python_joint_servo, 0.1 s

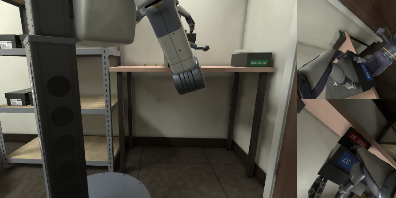R joints 28 5 -37 95 -133 21 -22, 622 106 972, 47 57 67, 43 51 -74, 96, tips 15 -36 107, 21 122 112, 4 122 113, -13 131 104, -30 124 85. L joints 86 31 -63 103 57 -90 20, 600 95 1034, 22 26 -94, -80 60 -2, 96, tips 17 10 123, 22 -97 126, 4 -106 125, -13 -107 122, -28 -104 102. Torso joints 594. Base. Camera -214 -601 854, 61 76 -21, 78 -63 0
right.servo_j([0.497, 0.090, -0.648, 1.666, -2.323, 0.368, -0.390])
right.gripper.move(0.096)
right.move_thumb(0.015, -0.036, 0.107)
right.move_index(0.021, 0.122, 0.112)
right.move_middle(0.004, 0.122, 0.113)
right.move_ring(-0.013, 0.131, 0.104)
right.move_little(-0.030, 0.124, 0.085)
left.servo_j([1.501, 0.542, -1.094, 1.793, 0.999, -1.570, 0.350])
left.gripper.move(0.096)
left.move_thumb(0.017, 0.010, 0.123)
left.move_index(0.022, -0.097, 0.126)
left.move_middle(0.004, -0.106, 0.125)
left.move_ring(-0.013, -0.107, 0.122)
left.move_little(-0.028, -0.104, 0.102)
torso.move(0.594)
base.move(0.000, 0.000, 0.000)

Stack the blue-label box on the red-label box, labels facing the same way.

right.servo_j([0.497, 0.092, -0.651, 1.664, -2.320, 0.366, -0.391])
right.move_thumb(0.015, -0.037, 0.106)
right.move_index(0.021, 0.126, 0.109)
right.move_middle(0.004, 0.125, 0.111)
right.move_little(-0.031, 0.125, 0.082)
left.servo_j([1.502, 0.542, -1.094, 1.792, 0.999, -1.571, 0.349])
left.move_thumb(0.015, 0.011, 0.123)
left.move_index(0.021, -0.103, 0.125)
